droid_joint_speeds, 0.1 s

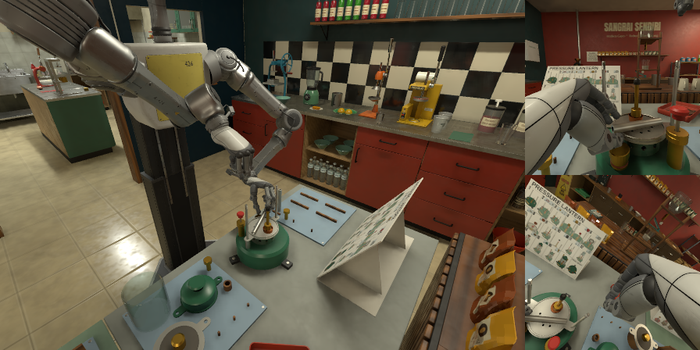R joints 103 50 -119 141 33 -72 131, 519 -78 351, 5 2 -100, 100 0 5, 0, tips 18 44 133, 18 58 135, 7 48 73, -11 44 65. L joints 37 40 -106 105 -53 -79 158, 474 57 134, 55 -52 -66, -83 -30 -46, 24, tips 15 -30 134, 26 -71 135, 7 -71 135, -11 -44 72. Torso joints 889. Base. Camera 980 -506 700, -59 65 -48, 74 67 0

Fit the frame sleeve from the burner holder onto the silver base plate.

[0.00, 0.00, 0.00, 0.00, 0.00, 0.00, 0.00, 1.00, 0.000, 0.000, 0.000, 0.000, 0.000, 0.000, 0.000, 0.000, 0.000, 0.000, 0.000, 0.000, 0.01, -0.06, 0.02, -0.10, 0.02, 0.04, 0.02, 0.77, 0.000, 0.000, 0.000, 0.000, 0.000, 0.000, 0.000, 0.000, 0.000, 0.000, 0.000, 0.000, 0.000, 0.000, 0.000, 0.00]
